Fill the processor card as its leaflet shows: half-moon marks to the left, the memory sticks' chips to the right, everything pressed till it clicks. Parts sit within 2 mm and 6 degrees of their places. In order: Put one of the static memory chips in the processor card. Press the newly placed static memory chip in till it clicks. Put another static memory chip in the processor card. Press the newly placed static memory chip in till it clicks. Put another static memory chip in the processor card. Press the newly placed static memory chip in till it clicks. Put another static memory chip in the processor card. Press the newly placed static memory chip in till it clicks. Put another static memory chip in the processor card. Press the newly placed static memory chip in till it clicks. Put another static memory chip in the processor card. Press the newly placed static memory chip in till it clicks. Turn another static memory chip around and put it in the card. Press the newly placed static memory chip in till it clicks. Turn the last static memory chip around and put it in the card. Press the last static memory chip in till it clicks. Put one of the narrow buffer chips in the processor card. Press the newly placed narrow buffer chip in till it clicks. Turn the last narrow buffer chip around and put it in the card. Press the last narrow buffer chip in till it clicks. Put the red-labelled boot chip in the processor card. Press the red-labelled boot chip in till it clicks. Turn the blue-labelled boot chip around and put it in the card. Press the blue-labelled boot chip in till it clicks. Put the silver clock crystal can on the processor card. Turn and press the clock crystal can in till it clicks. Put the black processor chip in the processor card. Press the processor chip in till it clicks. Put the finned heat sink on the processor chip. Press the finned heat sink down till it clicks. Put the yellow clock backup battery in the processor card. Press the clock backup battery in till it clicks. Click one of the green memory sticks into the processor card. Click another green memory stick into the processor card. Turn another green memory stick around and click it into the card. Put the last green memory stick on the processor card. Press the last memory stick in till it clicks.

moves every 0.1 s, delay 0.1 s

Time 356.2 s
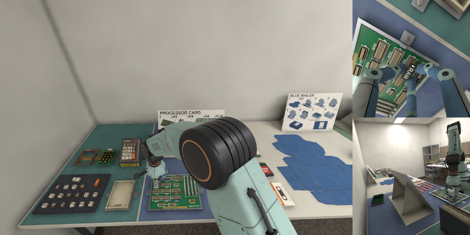C534 R476664342500600500496500600022t500480646i515510646m484510646e518547287

R500506500
R500507500
R500505500499501500500
R500504500
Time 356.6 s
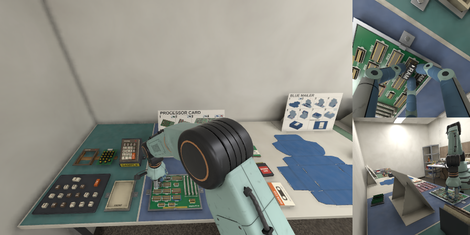C534 R476666341500600500497500600022t500480646i515510646m484510646e517549288

R500502500500500500500t500501500i500499500
Rt500499500i501501500m499501500
Rt500497500i503502500m497502500
hold
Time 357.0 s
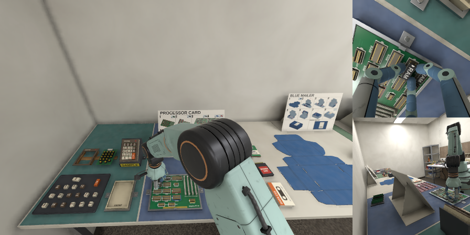C534 R476667342500600500497500600023t500479647i515510646m484510646e517549289

hold
Ri502501501
R500495500i502500501
R500491500
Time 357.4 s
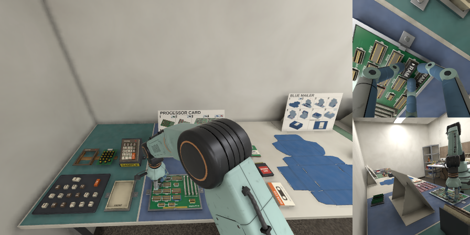C534 R476667341500600500497500600028t500477647i518512646m481512646e517549289

R500493500
Ri501500500m499500501
hold
hold
R500500499t500512500i490494500m510494500
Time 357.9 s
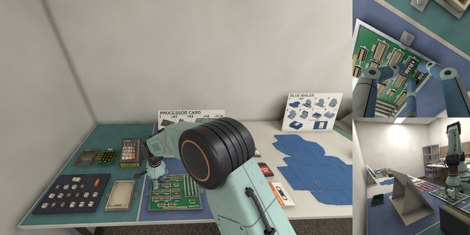C534 R476665341500600500497500600030t500477647i519511647m480512647e517548288

R500500497t500503499i496498498m504498498
Rt500507497i491495496m509495496
Rt500505500i495497500m504497500
Rt500502501i499499501m501499501
